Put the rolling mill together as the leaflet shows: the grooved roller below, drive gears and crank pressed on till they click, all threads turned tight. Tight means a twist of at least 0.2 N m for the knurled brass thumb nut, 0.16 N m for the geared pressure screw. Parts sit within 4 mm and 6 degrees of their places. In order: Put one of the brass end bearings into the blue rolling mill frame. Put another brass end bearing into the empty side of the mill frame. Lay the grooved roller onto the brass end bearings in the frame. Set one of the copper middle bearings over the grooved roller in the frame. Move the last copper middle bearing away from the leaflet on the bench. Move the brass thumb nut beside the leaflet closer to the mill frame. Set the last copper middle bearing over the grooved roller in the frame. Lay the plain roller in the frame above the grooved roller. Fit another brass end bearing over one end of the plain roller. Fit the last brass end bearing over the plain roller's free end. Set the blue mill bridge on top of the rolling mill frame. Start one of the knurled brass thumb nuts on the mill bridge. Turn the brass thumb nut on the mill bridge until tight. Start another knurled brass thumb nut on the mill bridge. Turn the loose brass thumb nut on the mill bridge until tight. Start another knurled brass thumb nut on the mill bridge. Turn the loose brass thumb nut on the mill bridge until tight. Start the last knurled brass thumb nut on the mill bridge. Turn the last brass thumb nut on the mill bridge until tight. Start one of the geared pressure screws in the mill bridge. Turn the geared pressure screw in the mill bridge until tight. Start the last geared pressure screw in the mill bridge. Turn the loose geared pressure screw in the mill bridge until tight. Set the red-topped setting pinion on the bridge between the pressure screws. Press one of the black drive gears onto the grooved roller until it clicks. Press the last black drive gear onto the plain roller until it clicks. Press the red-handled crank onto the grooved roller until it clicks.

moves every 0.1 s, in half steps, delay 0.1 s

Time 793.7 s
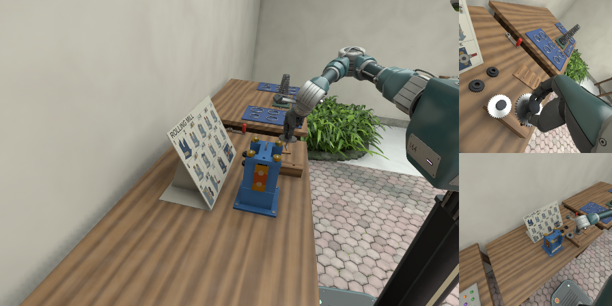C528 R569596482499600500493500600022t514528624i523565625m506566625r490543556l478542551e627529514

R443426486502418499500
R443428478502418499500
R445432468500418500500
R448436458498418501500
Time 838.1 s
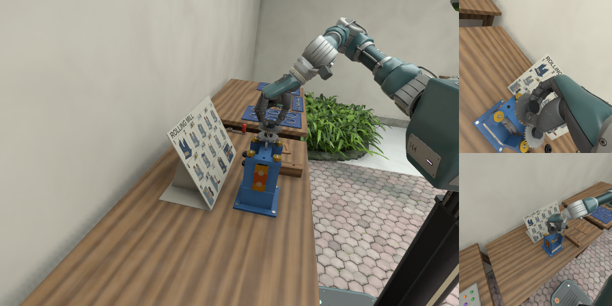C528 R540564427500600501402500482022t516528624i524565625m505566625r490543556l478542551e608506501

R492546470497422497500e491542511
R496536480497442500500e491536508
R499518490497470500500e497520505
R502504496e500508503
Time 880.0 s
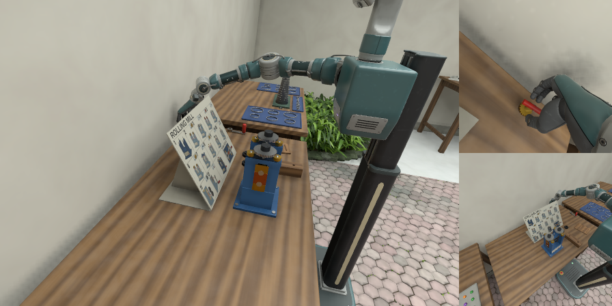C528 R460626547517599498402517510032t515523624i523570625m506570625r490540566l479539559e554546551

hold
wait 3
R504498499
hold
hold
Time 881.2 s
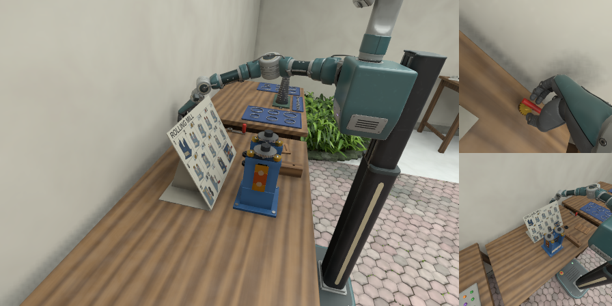C528 R461625547517599498402517510024t515527624i523567625m506566625r490540566l479539559e555546552

Rt500504500i500496500m500495500
Rt500504500i500496500m500495500
Rt500504500i500496500m500495500
Rt500504500i500496500m500495500
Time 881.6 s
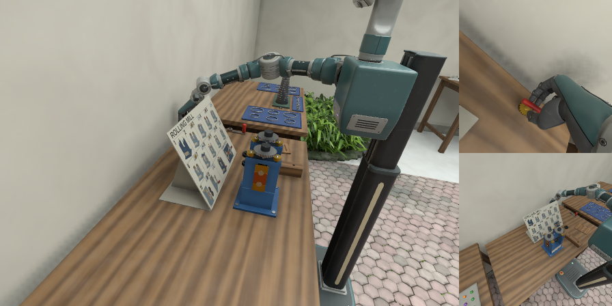C528 R461625547517599498402517510013t515532624i523562625m506560626r490540566l479539559e554546552

Rt500504500i500496500m500495500
Rt500499500i500496500m500500499
Rt500499500
Rt500509498i500498499m500495498r500500499
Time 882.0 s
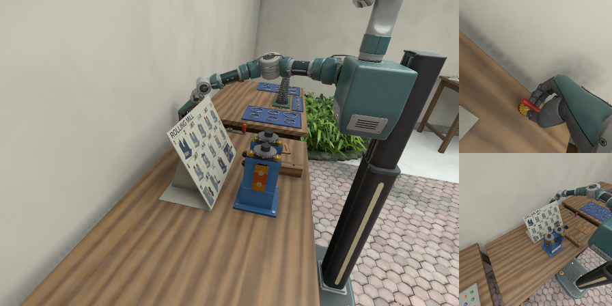C528 R461625547517599498402517510011t515533625i524558626m506558626r490540566l479539559e554546552

Rt502518495i499495498m500491497r500500497l500500497
Rt502517495i499496498
R503494497i499494498r500500497
R502486499t501514495m499491496r500500497l501500498
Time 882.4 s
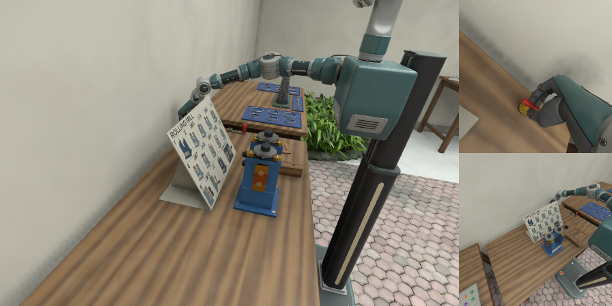C528 R461625547517599498402517510007t516535625i524558625m507558626r490540563l479539557e554546552

R502476499l501501498
R502468496r500500497l501501498
R502464496r500500497l500500498
R503462497t501516495i498493498m499490496l500500498
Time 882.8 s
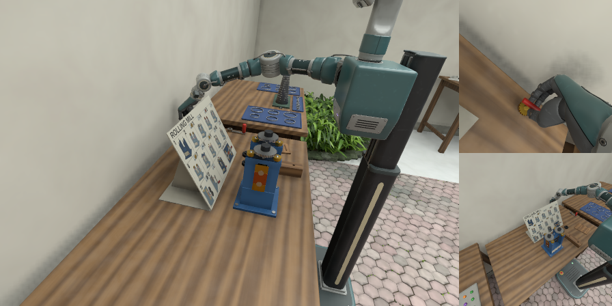C528 R461621547517599498402517510007t516535624i524558625m506558626r491540560l479540555e555544553

R502470499t501518493i498492497m499489495r500501497l500500498
R503484497t501520493i498491497l500501498
Rm500489495r499501498
Rr499501499
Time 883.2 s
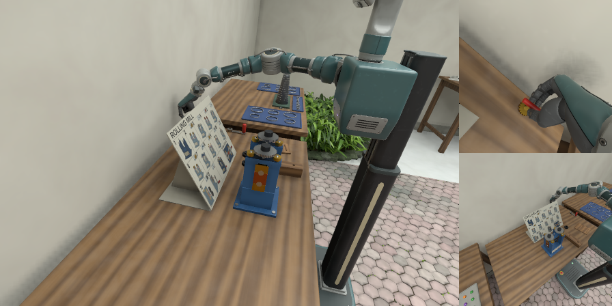C528 R461617547517599498402517510007t516536624i523558625m506557626r491541557l479541552e556541554

Rl500501499
R507488499
R517472501m499488494r500502499
R530450503
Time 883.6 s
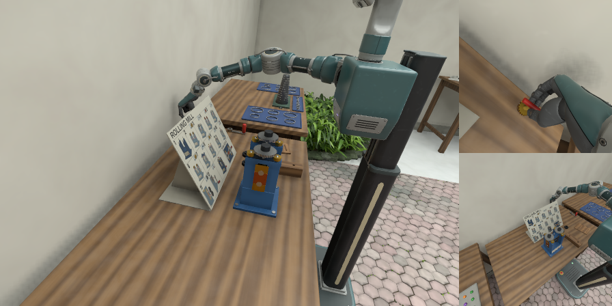C528 R461616547517599498402517510007t516536624i523558625m507557626r490542556l478542551e556540554

R545434503e536448538
R560422498503502500500
R577416491
R588416482
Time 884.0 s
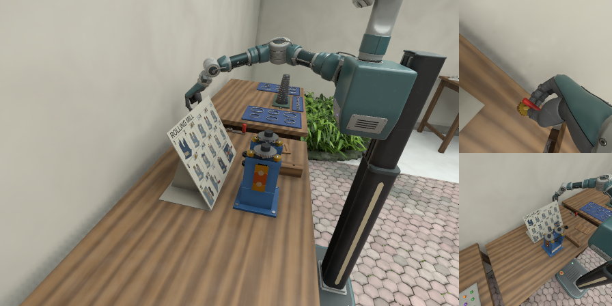C528 R473600547516599499402516511007t516536624i523558625m507557626r490543556l478542551e567527565

R591418476500502500500
R589422465
R587426453
R581430440502502499500
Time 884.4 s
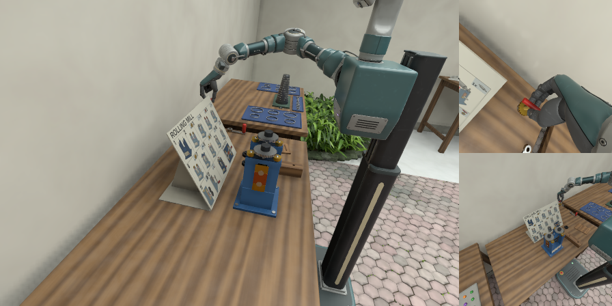C528 R489586543516599499402516511007t516536624i523558625m507557626r490543556l478542551e579520572

R576432429
R569436418t500519493e524462500
R565440414499502498500
R563442408
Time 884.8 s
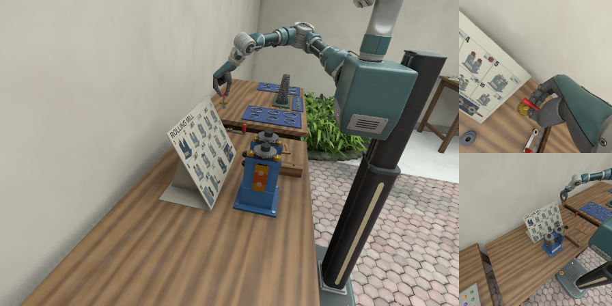C528 R504573528516599499402516512007t516536624i523558625m507557626r490543556l478542551e588513574

R560444405
R556448400502500499500
R551454394e474452464
R543462388500502500500e465448454
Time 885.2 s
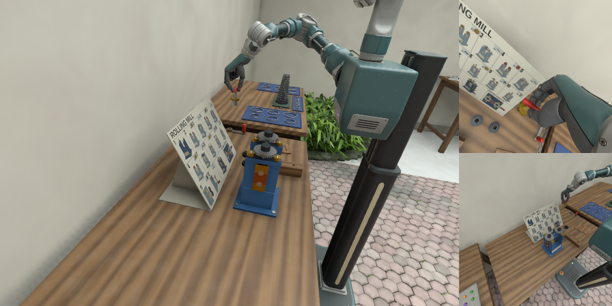C528 R518562507516599499402516513007t515536624i523558625m507557626r490543556l478542551e586503569

R538470385e456448443
R532478382e448452434
R528480380500500500500e444454424
R525482380i499492497m499487493e448456416
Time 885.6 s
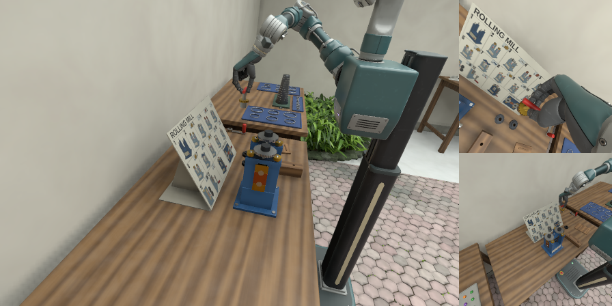C528 R524557484516599499402516514007t515536624i523558625m507557626r490543556l478542551e575492555

R528482380e452458409
R528482380500500500500e455462403
R528482380e462464398
R529488381500502500500
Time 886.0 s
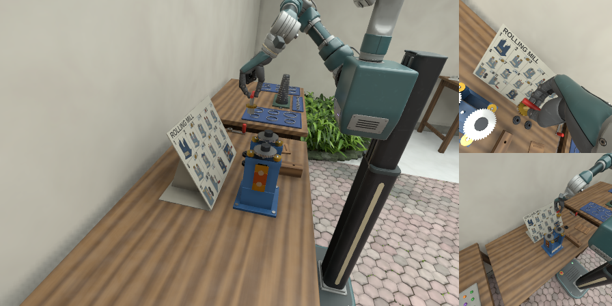C528 R530554460516599500402516515007t516536624i523558625m507557626r490543556l478542551e566483535

R531500383
R534520396
R537542417
R534554444500500503500
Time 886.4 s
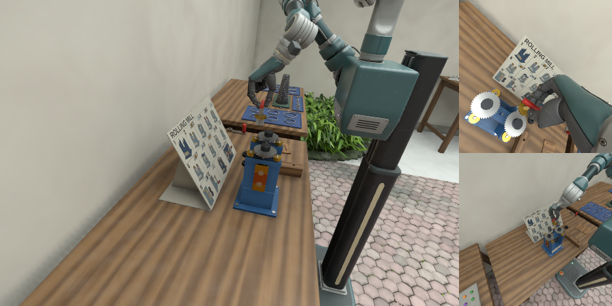C528 R536556441517599500403516516007t516536624i523558625m507557626r490543556l478542551e561480518

R526550466
R518534481
hold
R503502497e502498496
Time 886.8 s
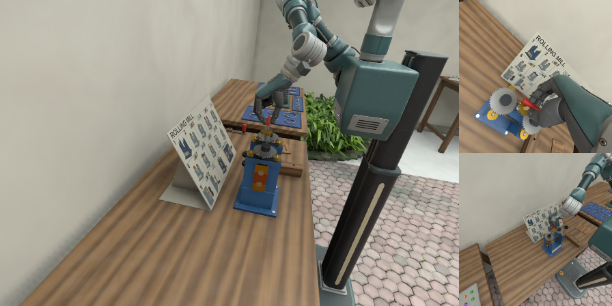C528 R540565434516599500402515516007t516536624i523558625m507557626r490543556l478542551e558482507

Re503496500
hold
hold
R504500502502502499500
R508502503503504500500
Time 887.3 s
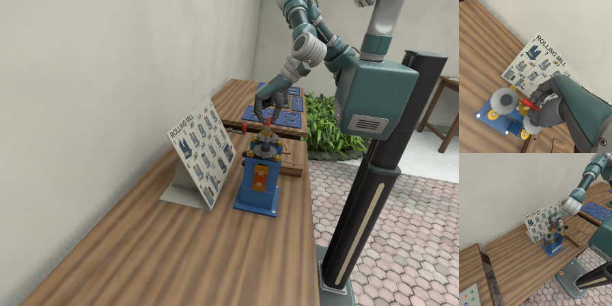C528 R540565434516599500402515516007t516536624i523558625m507557626r490543556l478542551e558482507

R510502502503504500500
R511502501i499493498m498486492e492510499
R507504499503502500500e484520503
R503508500e481524503
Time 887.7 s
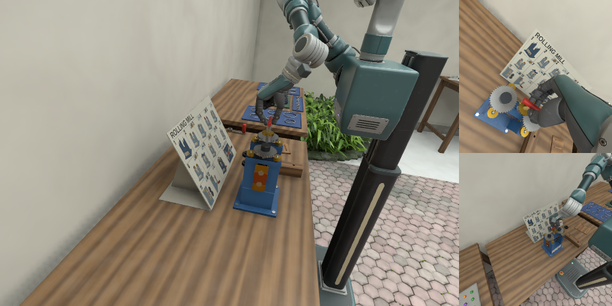C528 R542566435516599501403515518007t515536624i523558625m506557626r490543556l478542551e558482506

R502510499500500500500e483522505
R503508497t500519493i499492497m501488494e483522505
R503506497e483522505
R502506499e484522503
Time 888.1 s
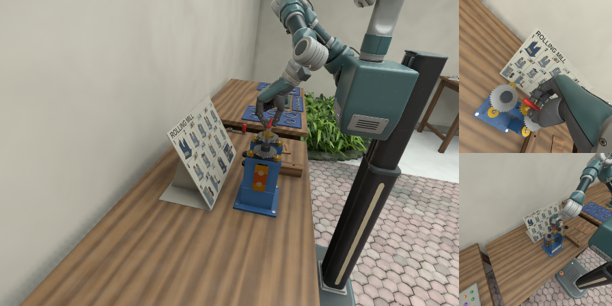C528 R542567435516599501403515518007t516536624i524559626m504556625r490543556l478542551e554486507

R502506499e486522505
R503508500e487522503
Re491516502
hold
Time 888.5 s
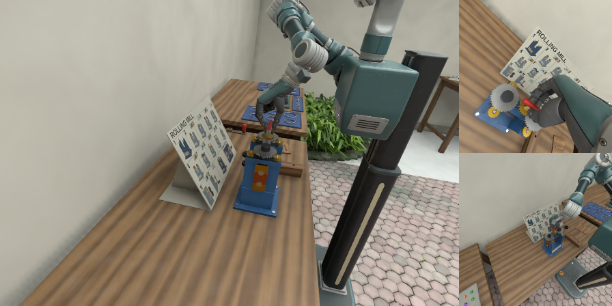C528 R542569435516599501403515518007t515535624i524558625m506557625r490543556l478542551e551491508

hold
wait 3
R502500499
hold
hold
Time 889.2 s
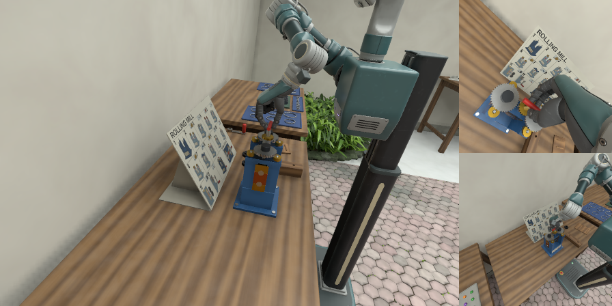C528 R542569435516599501403515518007t515535624i524558625m506557625r490543556l478542551e551491508

R503492500t499518493m500487493
R503486500
R502482499
R502482499
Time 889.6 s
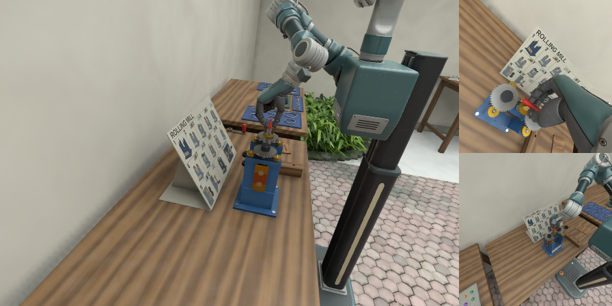C528 R542568435516599501403515518007t515535624i524557625m507557625r490543556l478542551e551491508

R502488499
hold
hold
R499502498505502496500e492512497
R497504500508504491500e485522495
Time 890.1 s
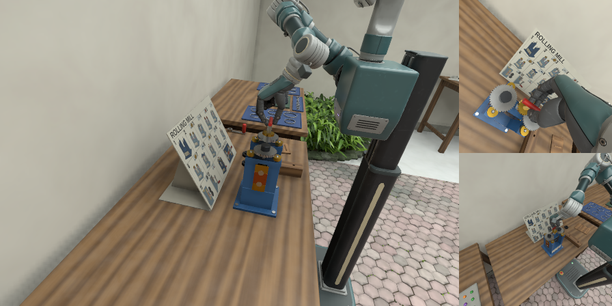C528 R542566435516599501403515518007t515535624i524557625m507557625r490543556l478542551e552490509

R497508500e482528497
R499510498e484526500
R502510499
R504508499t500519493i499495498
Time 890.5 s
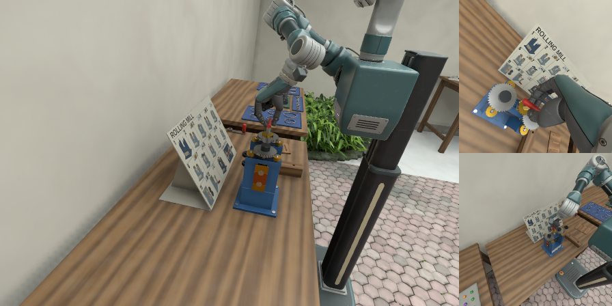C528 R541568435520598504404519521007t515535624i524557625m507557625r490543556l478542551e548496508

R504506499
R502506499
R502506499e493514501
R502506499e490520501
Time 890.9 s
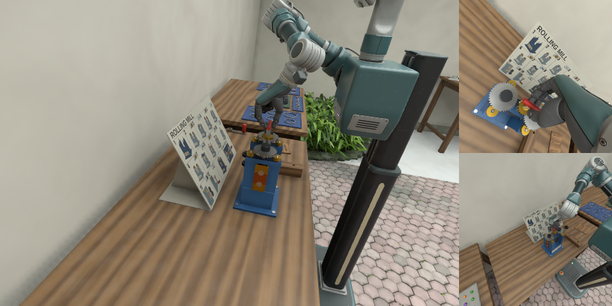C528 R541569435520598504404519521007t515535624i524557625m507557625r490543556l478542551e548497508

Re491516502
hold
hold
hold
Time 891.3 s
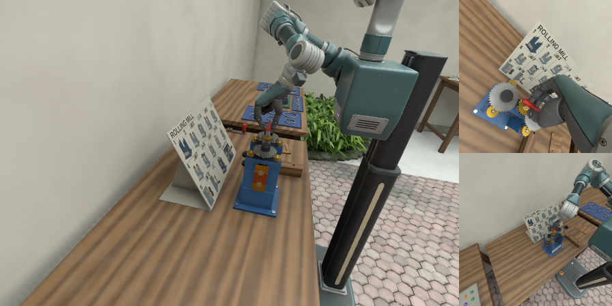C528 R541570435520598504404519521007t516535624i524557625m507557625r490543556l478542551e546499508

R502508499m498486492
R502516499
R502522499
R503520497e489526499
R503516497e486534502
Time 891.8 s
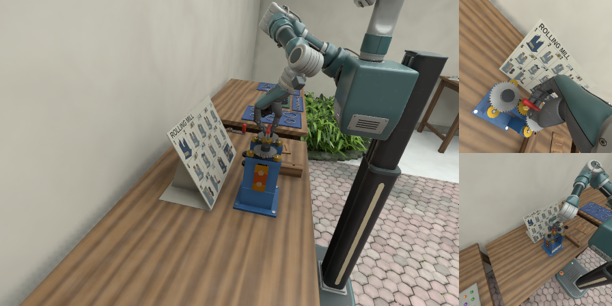C528 R541573435520598504404519521007t516535624i524557625m508557625r490543556l478542551e545501507

R502510499e487530503
Re493516504
R502502499
hold
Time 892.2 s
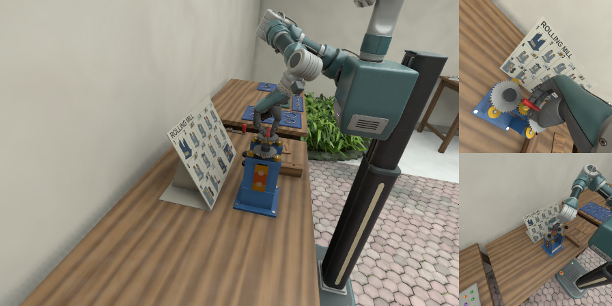C528 R541575435520598504404519521007t516535624i524557625m508557625r490543556l478542551e543505508

R502502499
Rt500515495i499497499m498489494
Rt500505499i500499500m499496499
Rt500499500i500501500m500501500
R502500499i500501500m501502500
